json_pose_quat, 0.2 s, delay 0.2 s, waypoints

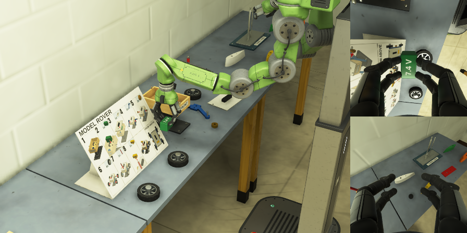R 461 -541 358, 61 -46 -64, -60 -80 0, 54, tips 18 -35 146, 18 35 147, -18 35 147, -18 -36 147. L 501 381 173, 1 1 -100, -99 -11 -1, 29, tips 18 22 146, 18 -23 146, -18 -23 146, -18 23 146. Base. Camera -431 1894 1293, 43 -73 -53, -86 -51 0
{"right": {"position": [0.461, -0.541, 0.358], "rotation": [0.134, 0.859, -0.288, 0.401], "gripper": 0.054, "thumb": [0.018, -0.035, 0.146], "index": [0.018, 0.035, 0.147], "middle": [-0.018, 0.035, 0.147], "ring": [-0.018, -0.036, 0.147]}, "left": {"position": [0.501, 0.381, 0.173], "rotation": [0.005, -0.745, 0.667, 0.001], "gripper": 0.029, "thumb": [0.018, 0.022, 0.146], "index": [0.018, -0.023, 0.146], "middle": [-0.018, -0.023, 0.146], "ring": [-0.018, 0.023, 0.146]}, "base": [0.000, 0.000, 0.000]}

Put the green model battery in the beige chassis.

{"right": {"rotation": [0.134, 0.858, -0.288, 0.404], "thumb": [0.018, -0.036, 0.147]}, "left": {"position": [0.560, 0.292, 0.217], "rotation": [0.001, -0.743, 0.669, -0.002], "gripper": 0.014, "thumb": [0.018, 0.007, 0.141], "index": [0.018, -0.001, 0.138], "middle": [-0.018, -0.001, 0.138], "ring": [-0.018, 0.002, 0.138]}}
